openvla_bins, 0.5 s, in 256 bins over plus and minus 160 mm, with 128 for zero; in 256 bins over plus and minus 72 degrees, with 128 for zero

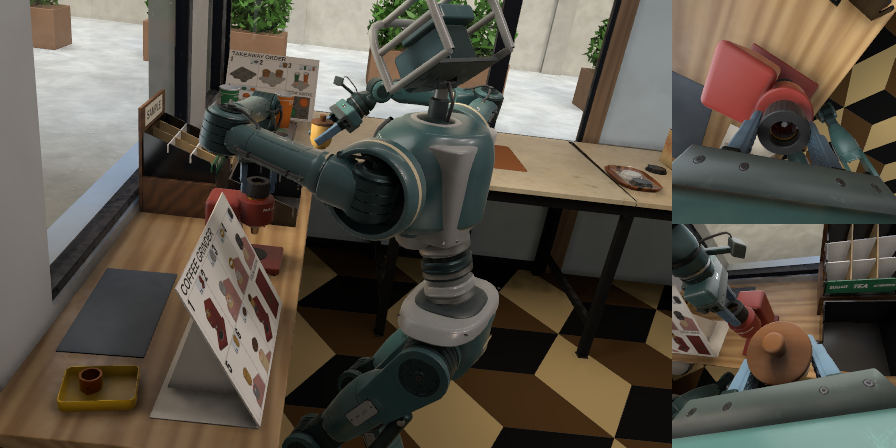R -52 -234 1712, -81 59 4, -27 -42 87, 57. L -194 -90 1587, -12 91 41, 95 -1 31, 59. Base. Camera 794, 11 -91 -41

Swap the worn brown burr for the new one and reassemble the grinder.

128 128 128 128 128 128 96 128 127 128 128 128 128 160 128 128 128
